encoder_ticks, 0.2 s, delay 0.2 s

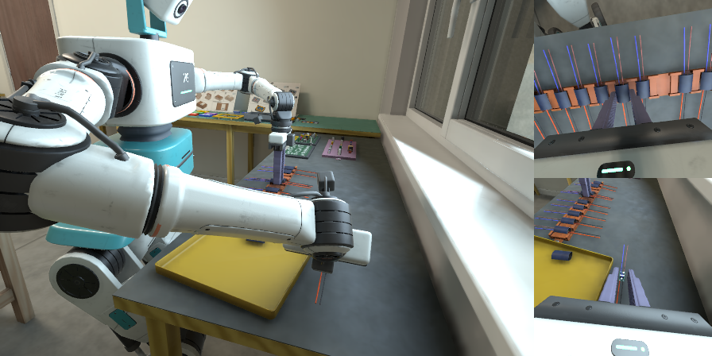R joints 70 72 -91 95 -45 47 -79, 479 -242 38, 21 74 -64, 96 -28 0, 22. L joints 91 49 -101 117 -94 81 -128, 395 198 35, 0 0 -100, 27 96 0, 30. Torso joints 280. Base. Camera 349 -743 378, 1 94 -34, 100 1 3
2849,2866,1013,3125,1532,2587,1153,22,3081,2611,902,3381,976,2968,595,30,280,0,0,2048

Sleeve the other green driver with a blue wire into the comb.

2825,2845,1008,3120,1527,2551,1150,22,3066,2607,894,3376,960,2955,591,28,280,0,0,2048
